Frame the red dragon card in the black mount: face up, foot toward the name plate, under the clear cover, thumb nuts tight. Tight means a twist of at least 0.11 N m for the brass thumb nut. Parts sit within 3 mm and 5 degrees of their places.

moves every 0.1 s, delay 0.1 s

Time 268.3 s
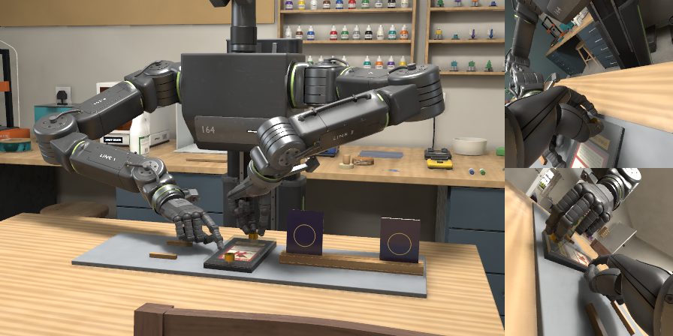C510 R477588524527589463552455427000t528565579i523591602m504534554r492532550l481531546e391544597 L500579534500600500558500419013t521474604i522447606m504451604r492465547l482465543e576515542

Ri496485504 Lt494504501i499496500m501491501r500501506
Ri497485504 Lt494501501i499499500m501496501l500501502
Lt496500500i499500500l501502503
R501501496i497486504 L499494500t498500500m500501500r500500502l501501503
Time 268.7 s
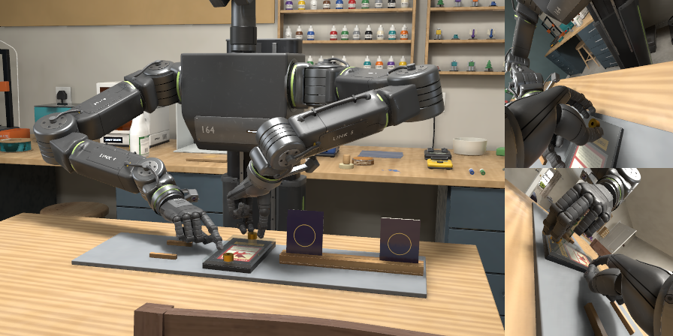C510 R477588524527589463552455427000t528565579i522592602m504534554r492532550l481531546e391544597 L500579534500600501558500418026t515480605i521441606m505441605r492467552l482466546e576515541

R504495491i498486504 L499486500l501501502
R505487490 L502478500499496500500t499506500i500495500m500495500r500500502l500500501
R504480492i498489503 L505474500499490500500t499512500i500489500m500489500l500500501
R495471504i499493502 L510470500500481500500m500489500
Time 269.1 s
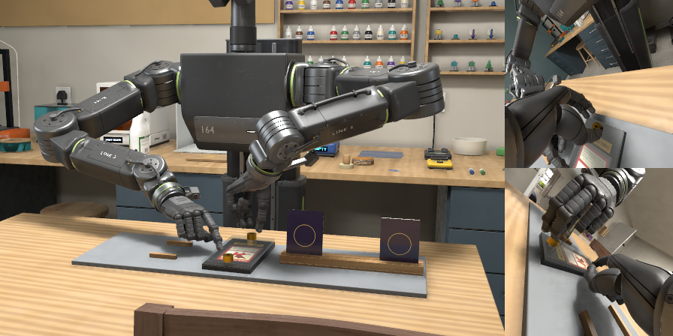C510 R478586522526590464552455427000t528565579i522583605m504534554r492532550l481531546e392542595 L500575534500600500559500419028t513480605i520440606m505441605r492467555l482468549e577513542

R483464518i501504499 L513467501500473500500t500508500
R472460530i503510497 L515465501500468500500e533485524
R467459535i503511497 L515465501500466500500
R464459537i502508498 L515466500500466500500
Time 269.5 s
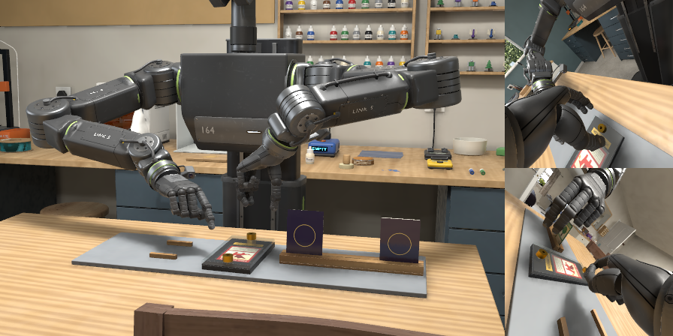C510 R473574526525590464552456426000t528565579i522582605m504534554r492532550l481531546e386533597 L504564533500600500580500440049t512491605i520430606m505430605r492467556l482468550e587509548

R464460536i501506498 L516467499501467500500
R473470528 L512475500501476501500
R486483516 L507486500500487501500
R495495506 L502496501500496500500
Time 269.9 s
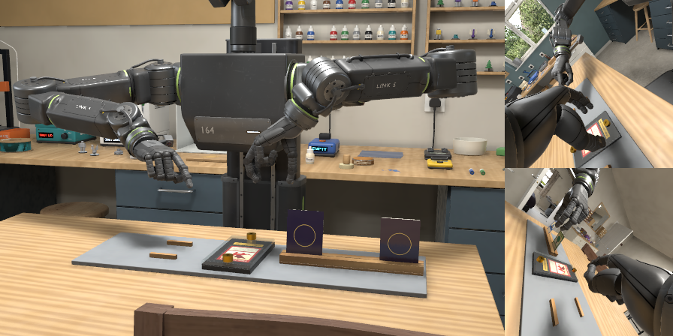C510 R461560538525590464551456426000t528565579i524591602m504534554r492532550l481531546e375522611 L510552533500600500597500475050t512492605i520430606m505430605r492467556l482468550e598506558

hold
hold
hold
L500499502
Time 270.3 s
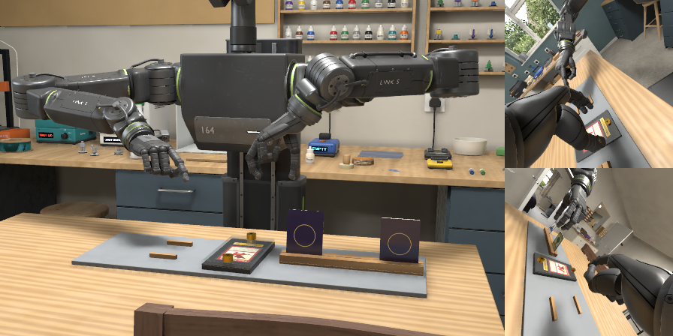C510 R460559539525590465552457426000t528565579i524592602m504534554r492532550l481531546e374521612 L510551532500600500598500479050t512492605i520430606m505430605r492467556l482468550e598506559

hold
R500499501 L500499502
hold
hold
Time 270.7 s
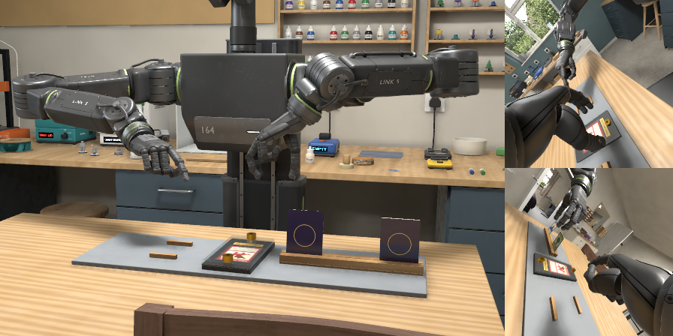C510 R460559539525590465552457426000t528565579i524592602m504534554r492532550l481531546e374521612 L510551533500600500598500479050t512492605i520430606m505430605r492467556l482468550e598506559

hold
hold
L500499501
hold
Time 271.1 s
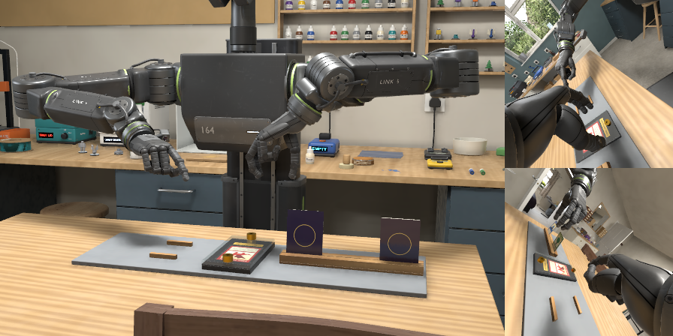C510 R460559539525590465552457426000t528565579i524592602m504534554r492532550l481531546e374521612 L510551533500600500598500479050t512492605i520430606m505430605r492467556l482468550e598506559

hold
hold
hold
hold
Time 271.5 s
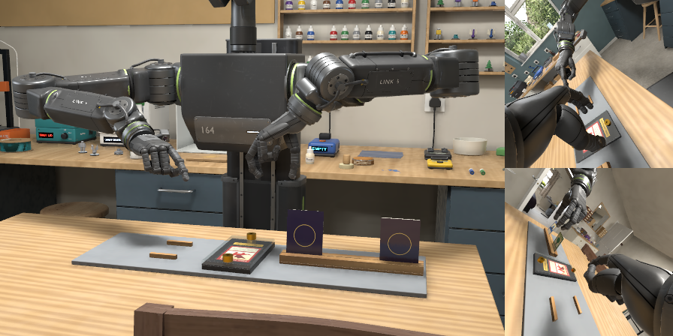C510 R460559539525590465552457426000t528565579i524592602m504534554r492532550l481531546e374521612 L510551533500600500598500479050t512492605i520430606m505430605r492467556l482468550e598506559

done
